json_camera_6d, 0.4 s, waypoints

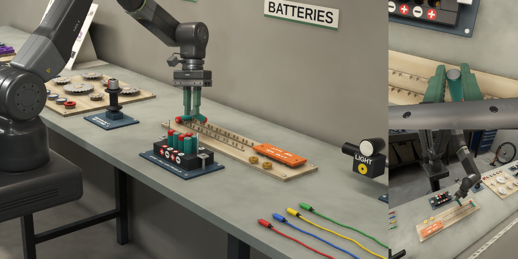R -7 -54 1914, -2 100 6, -80 -5 59, 20. Camera 693, 1 -94 -34
{"arm": {"position": [-0.007, -0.054, 1.914], "rotation": [-0.594, 0.039, -0.804, -0.805, -0.050, 0.592], "gripper": 0.020}}

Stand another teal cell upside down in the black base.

{"arm": {"position": [-0.011, -0.056, 1.852], "rotation": [-0.292, -0.481, -0.827, -0.946, 0.019, 0.323], "gripper": 0.009}}
